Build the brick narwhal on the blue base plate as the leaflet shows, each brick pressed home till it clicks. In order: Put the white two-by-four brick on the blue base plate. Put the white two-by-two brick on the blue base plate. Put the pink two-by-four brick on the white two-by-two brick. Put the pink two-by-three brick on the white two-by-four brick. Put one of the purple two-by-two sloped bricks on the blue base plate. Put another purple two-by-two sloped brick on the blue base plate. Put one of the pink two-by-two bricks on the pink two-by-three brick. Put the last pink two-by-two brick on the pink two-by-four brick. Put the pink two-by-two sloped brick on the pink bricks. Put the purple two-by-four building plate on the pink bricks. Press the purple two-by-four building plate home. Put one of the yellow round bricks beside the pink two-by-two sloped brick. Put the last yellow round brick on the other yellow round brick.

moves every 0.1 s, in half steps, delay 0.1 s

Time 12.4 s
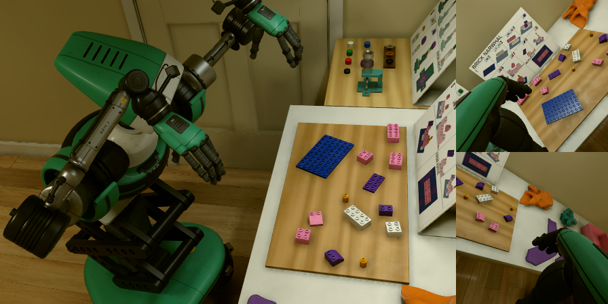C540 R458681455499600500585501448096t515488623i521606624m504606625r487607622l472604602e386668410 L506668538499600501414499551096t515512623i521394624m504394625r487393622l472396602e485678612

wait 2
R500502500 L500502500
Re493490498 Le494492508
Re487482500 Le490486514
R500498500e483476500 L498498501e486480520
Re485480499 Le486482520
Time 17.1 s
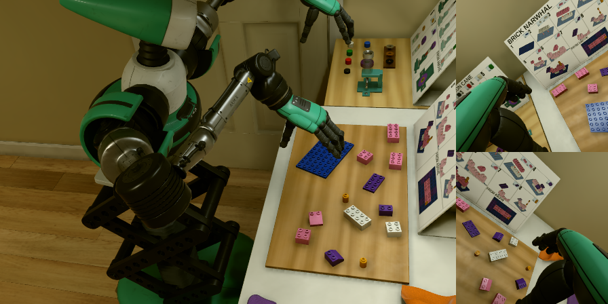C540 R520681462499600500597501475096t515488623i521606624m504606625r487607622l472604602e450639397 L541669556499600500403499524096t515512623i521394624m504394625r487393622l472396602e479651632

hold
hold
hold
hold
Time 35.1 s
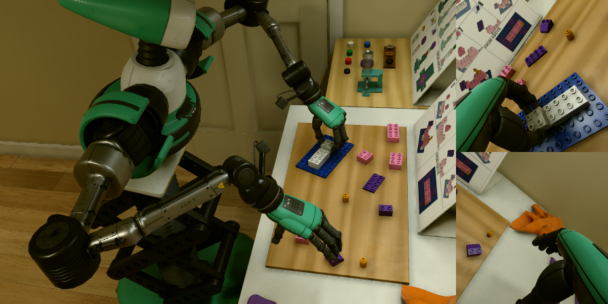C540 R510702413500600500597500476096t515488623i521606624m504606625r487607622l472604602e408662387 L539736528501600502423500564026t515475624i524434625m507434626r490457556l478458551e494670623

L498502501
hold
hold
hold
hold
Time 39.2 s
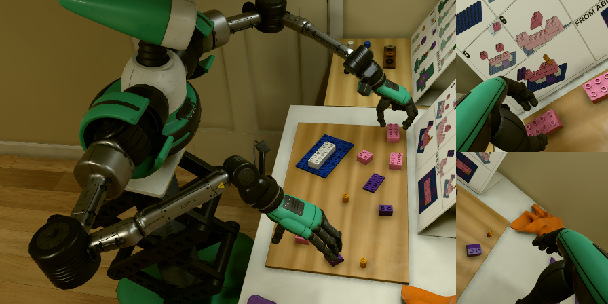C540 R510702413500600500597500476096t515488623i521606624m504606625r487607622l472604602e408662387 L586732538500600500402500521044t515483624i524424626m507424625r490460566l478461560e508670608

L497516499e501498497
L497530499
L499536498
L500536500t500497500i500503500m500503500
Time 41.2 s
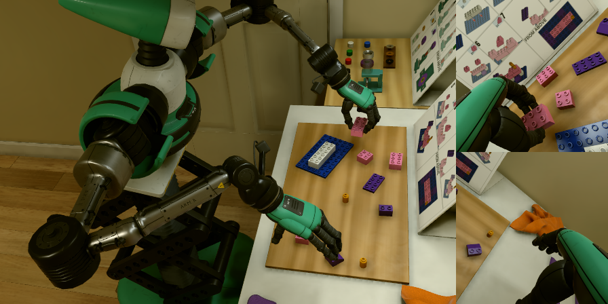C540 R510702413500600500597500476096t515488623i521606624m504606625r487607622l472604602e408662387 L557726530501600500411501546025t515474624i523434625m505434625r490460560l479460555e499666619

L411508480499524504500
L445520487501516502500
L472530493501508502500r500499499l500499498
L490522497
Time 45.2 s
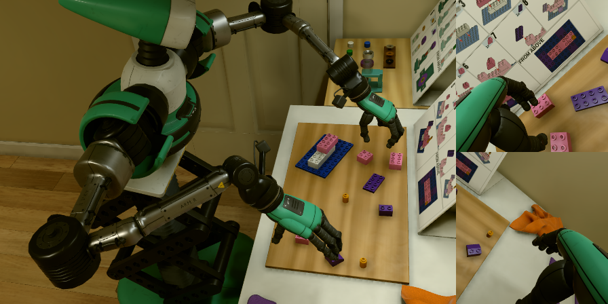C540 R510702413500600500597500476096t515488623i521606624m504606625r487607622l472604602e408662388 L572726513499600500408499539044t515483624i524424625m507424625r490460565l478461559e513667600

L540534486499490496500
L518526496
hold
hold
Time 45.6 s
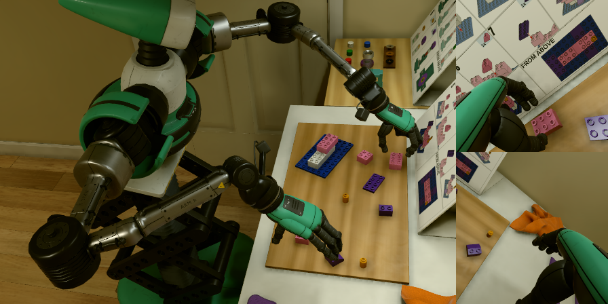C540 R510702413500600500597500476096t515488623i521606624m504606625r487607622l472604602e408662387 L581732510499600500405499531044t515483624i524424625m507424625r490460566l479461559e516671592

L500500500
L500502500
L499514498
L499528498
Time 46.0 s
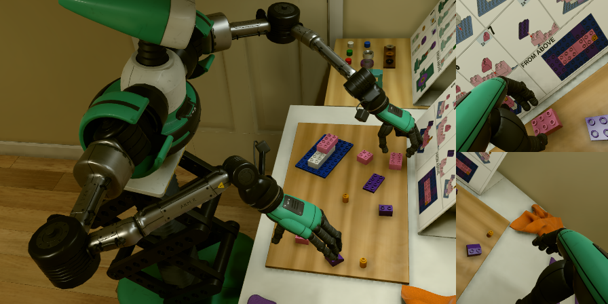C540 R510702413500600500597500476096t515488623i521606624m504606625r487607622l472604602e408662388 L581733510500600500405500531044t515483624i524424625m507424625r490460566l479461559e516671592

L499534498
L500532500t500497500i500502500m500502500
L498522501t500495500i500505500m500504500
L498510501
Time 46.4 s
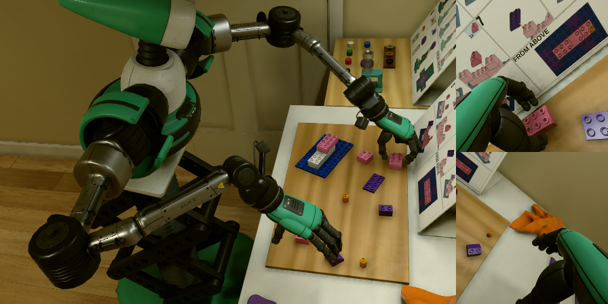C540 R510702413500600500597500476096t515488623i521606624m504606625r487607622l472604602e408662387 L581738510500600500405500531044t515483624i524424625m507424625r490460566l479461559e516674591

Lt500496500i500504500m500504500
L500500500t500496500i500504500m500504500
Li500504500m500504500
Lt500496500i500504500m500504500
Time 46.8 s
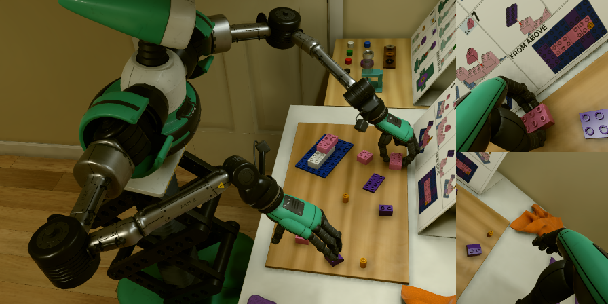C540 R510702413500600500597500476096t515488623i521606624m504606625r487607622l472604602e408662387 L581740510500600500405500531033t515478624i524429625m506429625r490460566l479461559e515674591

L500496500t500501500i499500500m500504500
L496474501t500495499i499502500m500501500
L490450501t501483496i499507498m499506498r500500498l500500498
L469430502500506500500t502472491i499513497m499510496r500500497e495466527
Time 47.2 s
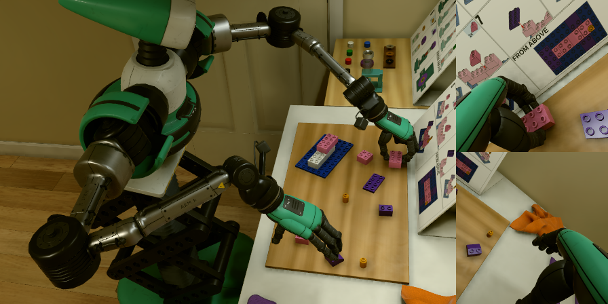C540 R510702413500600500597500476096t515488623i521606624m504606625r487607622l472604602e408662387 L581738510500600500405500531029t515477625i523432625m507432625r490460566l479461559e515674591

L443424505500512500500t503470489i498515495m499514494l501500497e487462543
L413434511501518502500t503470489i498516495m500515494r500500497e479468556
L390450513501522502500i498517495r500500497l501499498e472478560
L376470514501524502500l500500498e468488560
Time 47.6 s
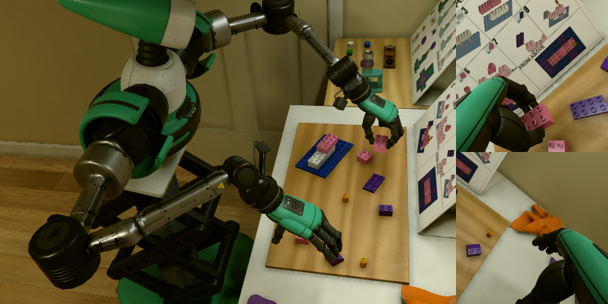C540 R510702413500600500597500476096t515488623i521606624m504606625r487607622l472604602e408662387 L567723511500600500408500540025t515473624i524432625m506432625r490460562l479461556e513667599

L374484514501524502500i498516495r500500497l500500498e466492554
L374502514501524502500e466500550
L382514513501524502500r500499497l500499498e468504543
L402528511501520504500
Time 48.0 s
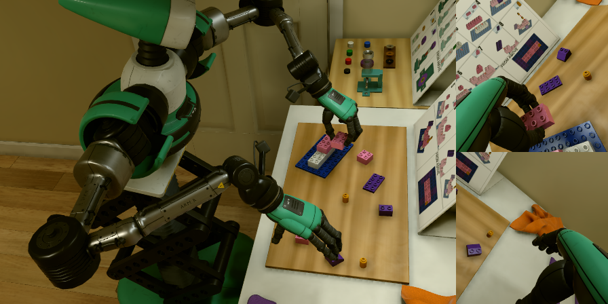C540 R510702413500600500597500476096t515488623i521606624m504606625r487607622l472604602e408662387 L544720513501600499415501553025t515473624i524433625m507432625r490460559l479460554e506665611

L429538508501516504500
L459544504r500499498l500499498
L484542501
L496526499
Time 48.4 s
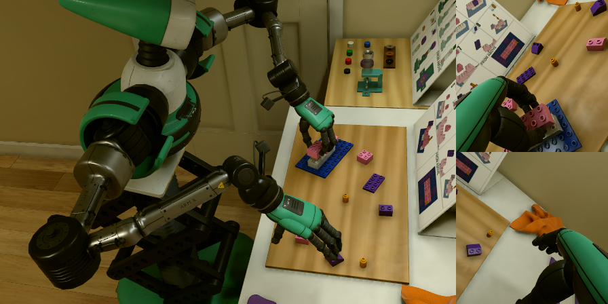C540 R510702413500600500597500476096t515488623i521606624m504606625r487607622l472604602e408662387 L528728515500600500422500562025t515473624i524433625m507432625r490459557l478459551e502668616

Lr500498499
hold
hold
L503502508497500499500
L505506513496498499500
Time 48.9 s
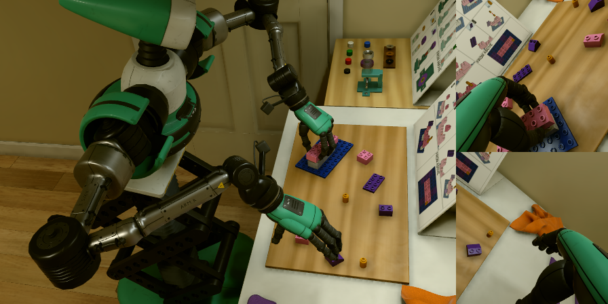C540 R510702413500600500597500476096t515488623i521606624m504606625r487607622l472604602e408662387 L528730515499600500422499562025t515473624i524433625m507432625r490457556l478459551e502670615

L504510511
L502508506
L501506502499500498500
L501506502
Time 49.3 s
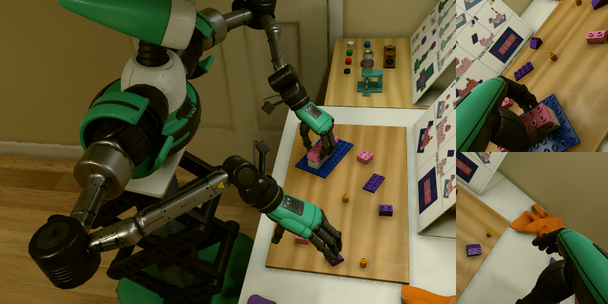C540 R510702413500600500597500476096t515488623i521606624m504606625r487607622l472604602e408662387 L529732517499600498421501562025t515473624i524433625m507432625r490457556l478459551e500670618

hold
hold
L500500500
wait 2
L500510500
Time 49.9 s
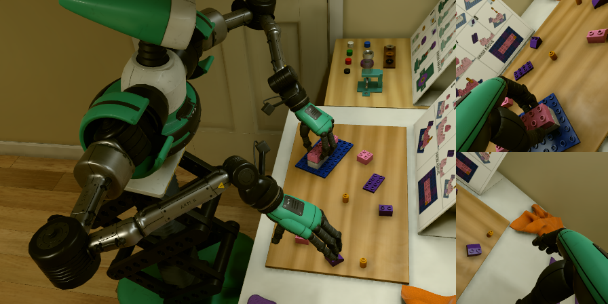C540 R510702413500600500597500476096t515488623i521606624m504606625r487607622l472604602e408662387 L529733517500600498421501562025t515473624i524433625m507432625r490457556l478459551e500671618

L500518500
L500522500t504470489
L501526502
L501524502
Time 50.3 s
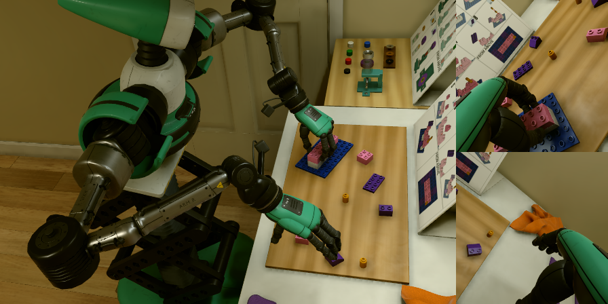C540 R510702413500600500597500476096t515488623i521606624m504606625r487607622l472604602e408662388 L529734517501600498421502562025t515474624i524433625m507433624r490457556l478459551e500671618

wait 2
Rm500499500
Ri498500500m500485500r500492501l500499501
Ri496500500m500453485r500462496l502480507
Ri495500500m501445465r502437471l505448498
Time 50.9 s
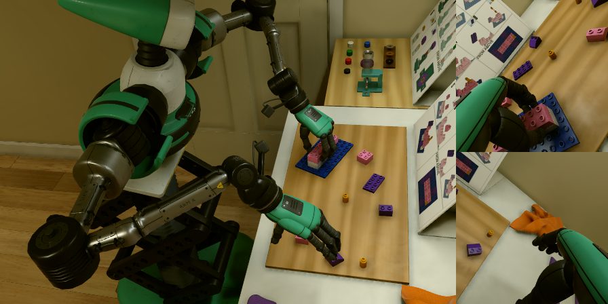C540 R510702413500600500597500476096t515488623i521606624m504605625r487606622l472604602e408662387 L529734517501600497422502562025t515474624i524434625m507433624r490457556l478459551e500672618

Rm502459453r502448450l507438471
Ri498500500m502483465r502475452l505460452
Rr501496474l502487464
Rl500500483
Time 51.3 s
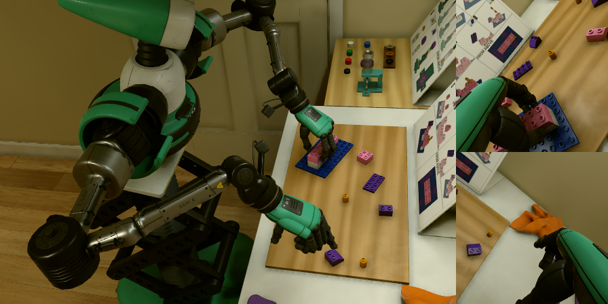C540 R510702413500600500597500476072t515488623i516604624m506544579r489540575l479538577e408662387 L529734517501600497422502562025t515474624i524434625m507433624r490457556l478459551e500672618

Rl500501496
R508498504502482499500t500505501i500495501r500500498l500501497 L501514502t501484496i499507498m499507498
R515496514503452501500t500511502i500489502r500500499 L501506502t499500500i500501500m500501500
R522496520504428501500t500512501i500488501 L501502502t500501500i500499500m500499500
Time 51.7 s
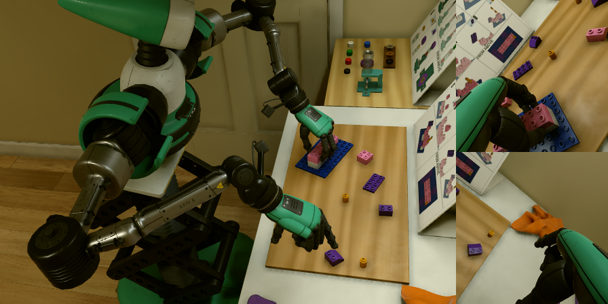C540 R510702414500600500598500480070t515489623i515604624m506543575r490540567l478539561e408662388 L529734517501600497421502562026t515474624i524433625m507433624r490457556l478459551e500672618

R523498524506420500500t500513500i500487500 L501500502t500501500i500499500m500499500
R521502524506418500500t500510500i500489500 L498496501t500501500i500498500m500498500
R521504524507418502500t500511500i500488500 L498488501t500502500i500498500m500498500
R523510524505418502500t500512500i500489500e569478497 L500474500t500507500i500493500m500493500r500502504l500500502e501482502
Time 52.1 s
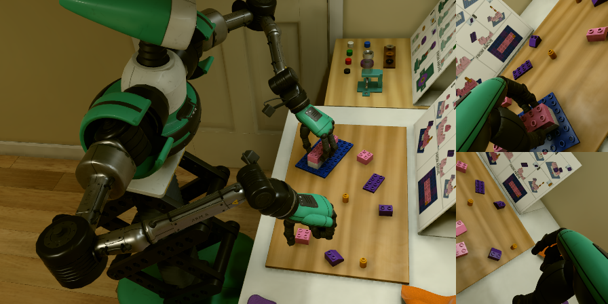C540 R514701418498600503596501527048t515503625i515589625m506543575r490540566l478539560e413661387 L529734517500600498421501562030t515476624i524431625m507431624r490457556l478459551e500671618

R523514524505418502500t500508500m500500499r500500499l501500499e581476502 L501454502t500506500l500501503
R523516524504418505500t500499500i500499500r500501500l501500500 L503432508500498500500i500495500m500494501r500502507l501502506
R522522526505418507500t500501500i500499500 L507414519500494500500m500498501r500500504l500501503
R522528528504418505500t500504499i500494499 L516410539501486502500r500500504
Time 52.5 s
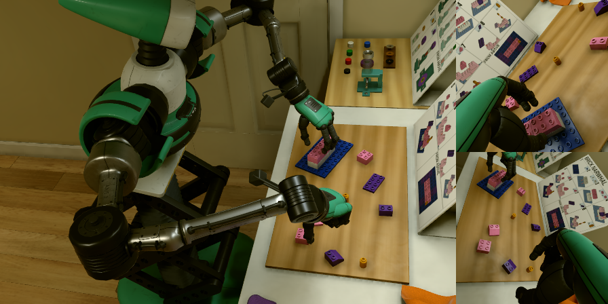C540 R519704423492600505559501581031t515514625i515577625m506543574r490540566l479539559e429657387 L529725518500600498421502561043t515482624i524424625m507424625r490459560l478460554e499667619

R522532528501418504500t501519497i502480496m500500498r500500497l500500498e609496532 L525412559503480501500l500500502
R522542528500418506500t500502500i500501500m500500501r500499500l500500499 L536424579503474501500r500500502
R522550526500420506500m500500501l500500501 L543440593503470501500r500500502
R519566525499426504500l500500501 L545460599501468502500l500500502
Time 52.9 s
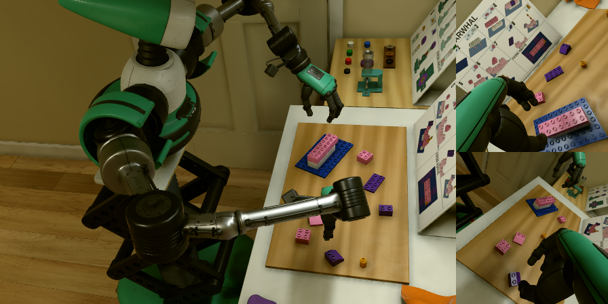C540 R524711429486599500503500600015t516525623i517565624m506543573r490540565l479539558e452656394 L534707529500600499413501550044t515483624i524424625m507423625r490459564l478460557e491661626

R518580521497436503500 L542476596503470501500r500501501
R512582517497454503500e561528547 L536490581502474499500l501500501
R505570509499474503500e536522532 L529500564502478499500
R503548503 L519506542502486499500
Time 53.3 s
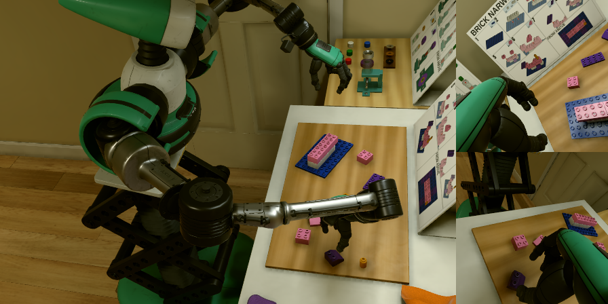C540 R527726433484598493458500591027t515517624i515576625m506543574r490540566l479539560e469663405 L543701548500600499405500531044t515483624i524424625m507423625r490460566l478461559e480661632

R500522500499498498500 L507504521
L501502504500498500500
hold
hold
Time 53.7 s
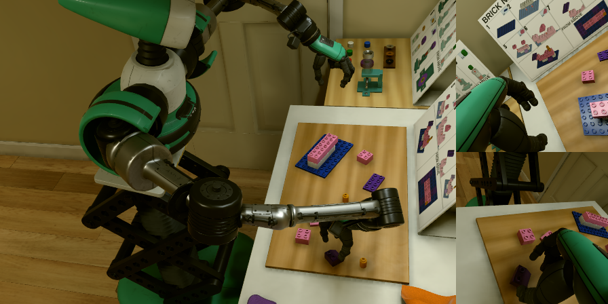C540 R527733433485598492454500589028t515517624i515576625m506543574r490540566l479539560e471665407 L545702554500600500403500524044t515483624i524424625m507423625r490460566l479460559e477661634

hold
R500510500
R500524500
R500532500
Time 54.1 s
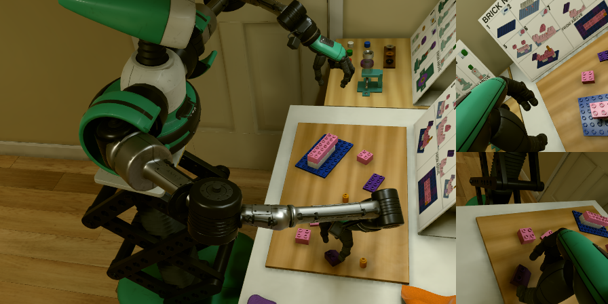C540 R527734433485599492454500589028t515517624i515576625m506543574r490540566l479539560e471665407 L545702554500600500403500524044t515483624i524424625m507423625r490460566l479460559e478661634

R500530500t500504500i500498500
R500520500t500506500i500496500
R500510500t500506500i500496500
Rt500505500i500496500
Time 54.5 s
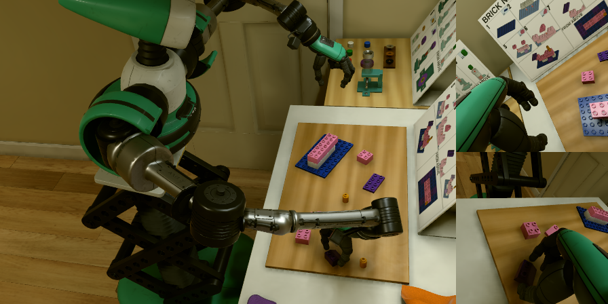C540 R527739433485598492454500589022t515522624i516573625m506543574r490540566l479539560e472668408 L545702554500600500403500524044t515483624i524424625m507423625r490460566l479460559e478661634

Rt500504500i500496500
Rt500504500i500496500
Rt500504500i500496500
R500496500t500503499
R499476503500502500500t501511497i501490497m500500498r500501498l500500498
